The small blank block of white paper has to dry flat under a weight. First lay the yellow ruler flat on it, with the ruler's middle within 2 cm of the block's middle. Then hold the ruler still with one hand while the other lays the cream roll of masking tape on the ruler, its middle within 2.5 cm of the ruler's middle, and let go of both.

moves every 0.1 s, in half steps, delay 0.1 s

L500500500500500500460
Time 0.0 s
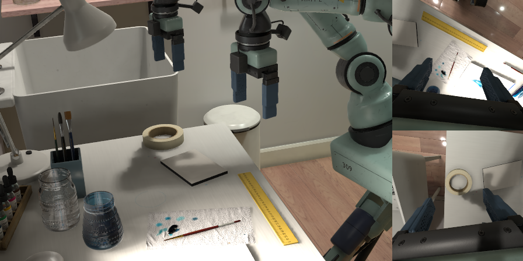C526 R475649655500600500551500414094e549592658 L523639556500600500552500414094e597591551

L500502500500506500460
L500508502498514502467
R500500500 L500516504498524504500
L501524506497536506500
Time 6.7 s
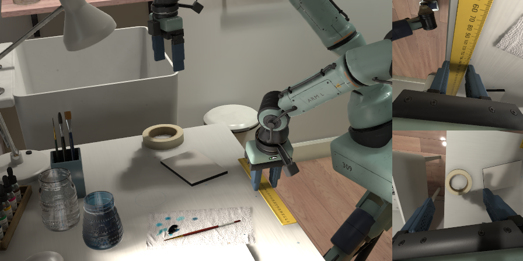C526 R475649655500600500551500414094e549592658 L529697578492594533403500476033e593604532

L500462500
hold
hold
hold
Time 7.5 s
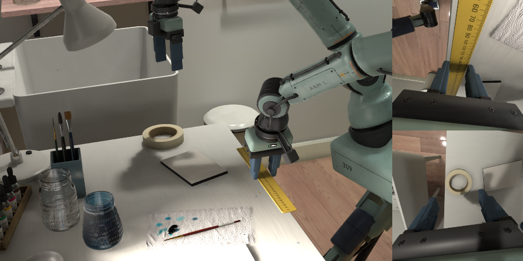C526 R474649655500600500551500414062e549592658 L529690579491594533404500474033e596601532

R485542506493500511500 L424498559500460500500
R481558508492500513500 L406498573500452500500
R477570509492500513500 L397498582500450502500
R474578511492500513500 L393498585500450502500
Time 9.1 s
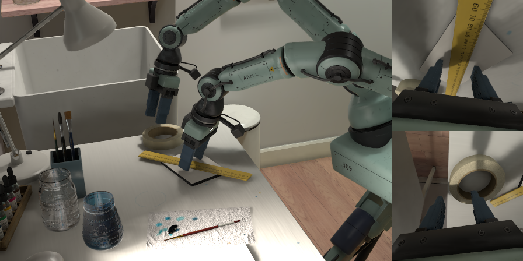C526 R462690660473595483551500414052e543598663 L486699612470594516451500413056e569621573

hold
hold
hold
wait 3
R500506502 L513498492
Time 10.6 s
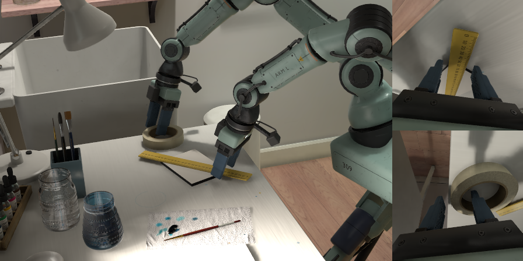C526 R461699661471594483551500414052e540602665 L507699600470594516451499413056e580604562

L517504492
hold
R500500500500500500460 L502500500500500498470
R500500500500500500460
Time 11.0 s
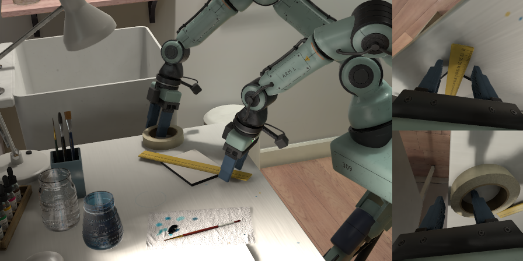C526 R461700661471594483551500414051e540602665 L511700598470594516451500413056e583601560

R500500500500500500473 L500500500
L500500500500500500500
R500498500
R500490500
R500478500
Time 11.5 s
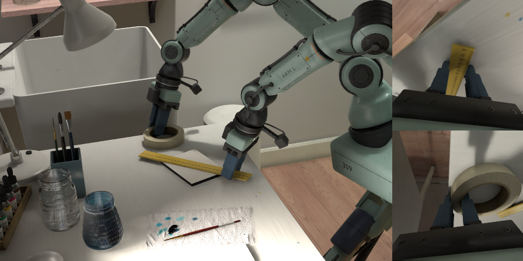C526 R461700661471594483551500414021e540602665 L511700598470594517451500413034e583601560

R500462500
R500452500
R500452502
R500458502
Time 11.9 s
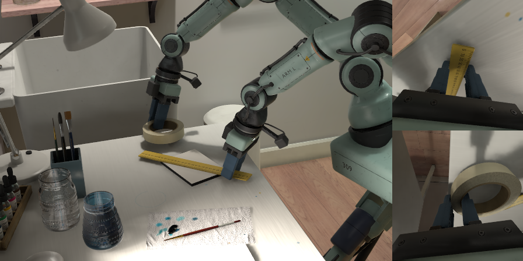C526 R461694661471594483552500414021e541600664 L511700598470594516451500413034e583601560

R500474500
hold
R500494498498500500500
R500498500
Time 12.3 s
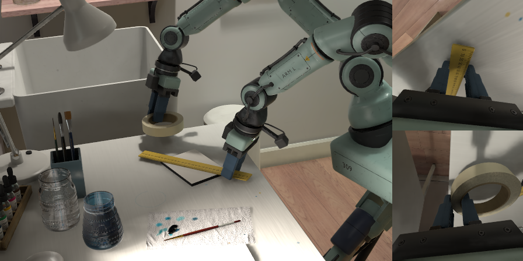C526 R461690661471594483551500414021e543598664 L511700598470594516451500413034e583601560

hold
hold
R506500487
R514500469
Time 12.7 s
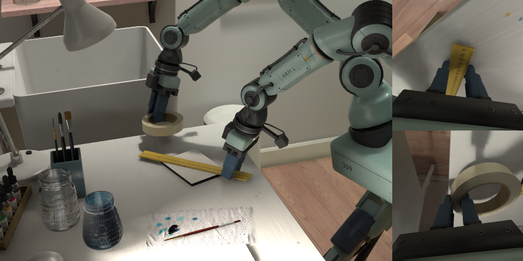C526 R461690661471594482551500414021e543598664 L511700598470594516451500413034e583601560

R530498439
R541496414
R554496394
R559496382
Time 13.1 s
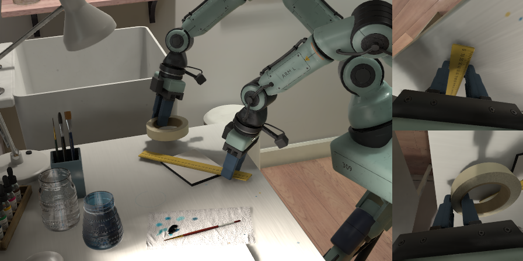C526 R466690651471594482551500414021e546596662 L511700598470594516451500413034e583601560

R560500378
R557502382
R551510396
R546518409
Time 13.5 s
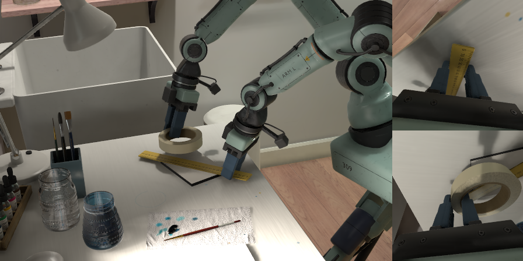C526 R474690634471594482551500414021e550591658 L511700598470594516451500413034e583601560

R535528430
R527534449
R516532470
R508526483500500500532
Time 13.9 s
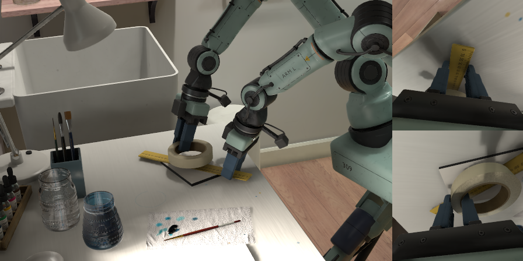C526 R480694621471594482551500414021e550590654 L511700598470594516451500413034e583601560

R505518493
hold
hold
hold
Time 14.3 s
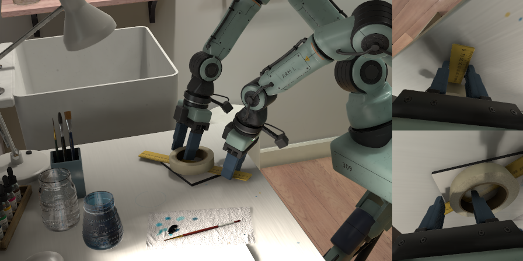C526 R481697620471594482551500414053e549591653 L511700598470594516451500413034e583601560

hold
R500492500
R500482502
R500464502
R500448502500500500540 L500500500500500500540
R505432505500500500540 L500500500500500500540
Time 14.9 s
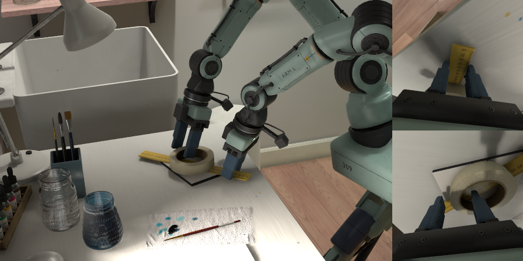C526 R481695620471594482551500414053e550590653 L511700598470594516451500413034e583601560

R515420510500500500538 L500496500500500500540
R532420520 L500484500500500500520
R545424530 L502468498
R556434537 L511440493
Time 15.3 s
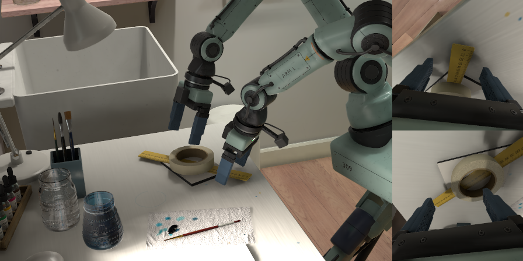C526 R483683621470594482551500414094e557586656 L511699598470594516451500413094e583601560

R558444539 L524418489
R554456535 L536404482
R545464530 L543406477
R533474522 L539424477
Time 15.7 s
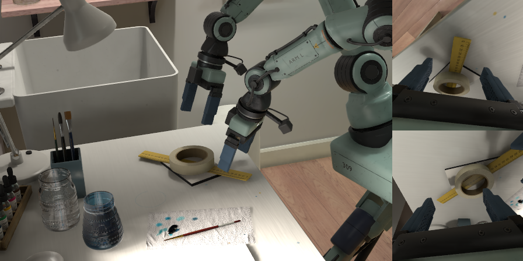C526 R491674626470594482551500414094e570581662 L513690597470594516451500413094e589596557

R522482517 L530446484
L519470490
hold
hold
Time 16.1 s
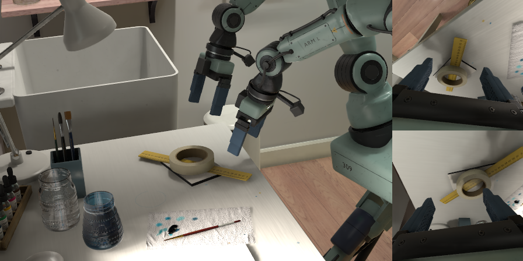C526 R496670630470594482551500414094e576580664 L519677594470594516451500413094e597590554

hold
hold
hold
hold
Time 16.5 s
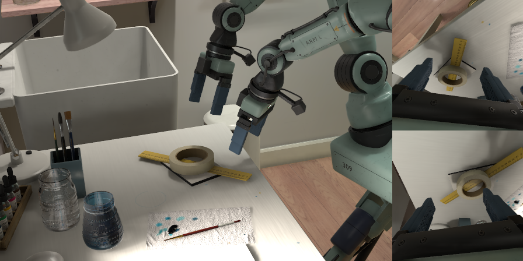C526 R497670630471594482551500414094e576580664 L520677593470594516451500413094e598590553

hold
hold
hold
hold
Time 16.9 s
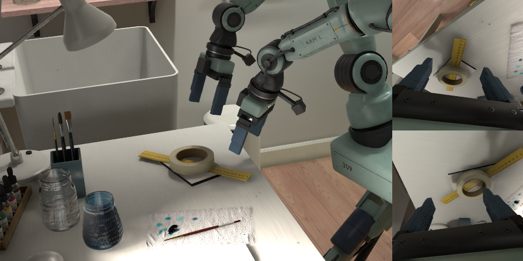C526 R497670630471594482551500414094e576580664 L519677593470594516451500413094e598590553

done
